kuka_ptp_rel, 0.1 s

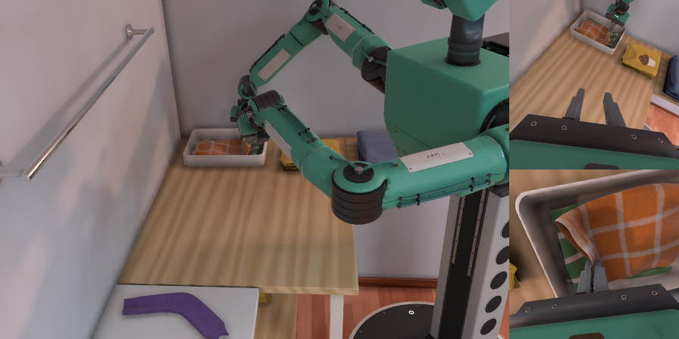R joints 40 104 -87 84 110 -39 -86, 282 -804 839, 11 -6 -99, 85 -52 12, 3. L joints 86 -7 -84 85 94 -53 -13, 448 -331 1103, -14 -68 -72, -98 20 0, 33. Torso joints 679. Base. Camera 1001 908 1807, -35 -79 -51, -90 43 -6

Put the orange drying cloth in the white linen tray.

R: PTP_REL {A1 -0.44, A2 0.63, A3 -0.87, A4 1.48, A5 -1.06, A6 3.71, A7 1.26}
R: GRIP(0.0)
